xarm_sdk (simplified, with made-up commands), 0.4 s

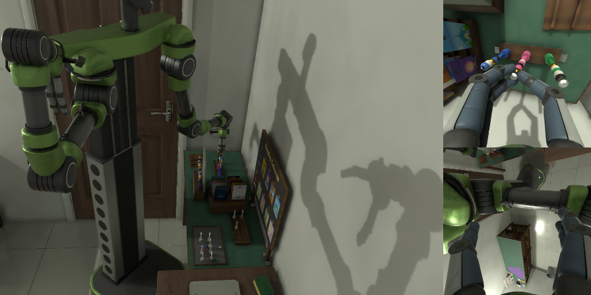R 189 -403 1703, -23 36 -90, 56 -71 -42, 126, tips 0 -75 146, 12 74 147, -12 74 147. L 89 661 890, 16 -19 -97, -60 76 -25, 0, tips 0 8 145, 12 -10 147, -12 -5 146. Base. Camera 1021 -940 2165, -42 71 -56, 83 55 9
right.set_servo_cartesian([188.5, -403.3, 1703.1, -154.8, -2.6, 37.4])
right.set_gripper_position(850)
right.move_thumb(0.0, -74.8, 145.6)
right.move_index(11.5, 73.6, 146.7)
right.move_middle(-11.5, 73.6, 146.7)
left.set_servo_cartesian([88.7, 661.1, 889.6, -165.6, 0.1, -141.6])
left.set_gripper_position(0)
left.move_thumb(0.0, 8.4, 144.6)
left.move_index(11.5, -10.1, 146.8)
left.move_middle(-11.5, -4.9, 145.7)
base.move(0.0, 0.0, 0.0)

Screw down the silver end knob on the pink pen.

right.set_servo_cartesian([188.6, -403.5, 1703.0, -154.8, -2.6, 37.4])
left.set_servo_cartesian([89.0, 662.7, 889.9, -166.1, 0.3, -166.1])
left.move_thumb(0.0, 4.4, 142.7)
left.move_index(11.5, -4.1, 143.8)
left.move_middle(-11.5, -2.1, 144.4)
